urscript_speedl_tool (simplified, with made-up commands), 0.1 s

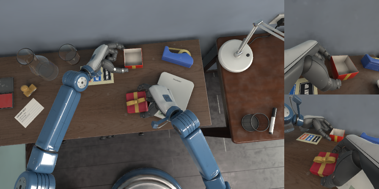R -2 1030 136, -55 83 -5, -10 0 100, 70, tips 21 4 177, 21 131 179, 9 62 105, -14 57 93, -30 55 84. L -88 1043 345, 75 66 6, 8 0 -100, 54, tips 21 -16 176, 22 -119 178, 9 -63 89, -15 -60 80, -31 -59 72. Camera 1069, 0 99 16, 100 0 0

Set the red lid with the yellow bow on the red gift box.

right: speedl(in_tool([0.000, 0.000, 0.000, 0.00, 0.00, 0.00]), a=5)
right: rq_move(129)
right: set_thumb([0.000, 0.000, 0.000])
right: set_index([0.000, -0.016, 0.000])
right: set_middle([0.000, 0.000, 0.000])
right: set_ring([0.000, 0.000, 0.000])
right: set_little([0.000, 0.000, 0.000])
left: speedl(in_tool([0.000, 0.000, 0.000, 0.00, 0.00, 0.00]), a=5)
left: rq_move(182)
left: set_thumb([0.000, 0.000, 0.000])
left: set_index([0.000, 0.000, 0.000])
left: set_middle([0.000, 0.000, 0.000])
left: set_ring([0.000, 0.000, 0.000])
left: set_little([0.000, 0.000, 0.000])
